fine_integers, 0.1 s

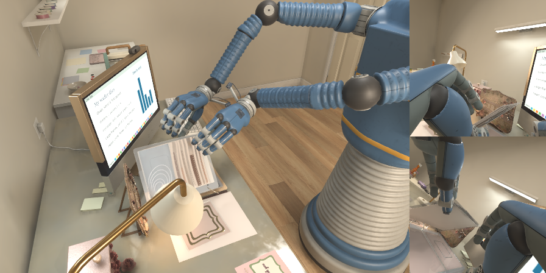R 951 -278 142, 63 30 -71, 51 53 68, 60, tips 27 32 198, 37 118 200, 7 118 200, -22 119 194. L 900 -122 190, 80 -4 -60, -37 -82 -44, 46, tips 26 -39 198, 37 -110 200, 7 -111 199, -22 -112 194. Camera 1159 733 815, -26 -79 -56, -94 33 -3
95114,-27829,14196,10606,22957,7919,5971,2672,3202,19759,3683,11761,19973,722,11767,19968,-2182,11906,19376,89998,-12188,18984,-24842,8144,-12675,4589,2636,-3888,19812,3677,-11027,19962,694,-11107,19941,-2186,-11167,19360

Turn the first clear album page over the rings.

94882,-27709,12516,10926,22785,8548,5981,2689,3221,19761,3683,11805,19949,722,11796,20020,-2184,11893,19374,92522,-8432,21573,-27982,5912,-12261,4517,2677,-3895,19786,3675,-11049,19967,696,-11114,19937,-2187,-11164,19364
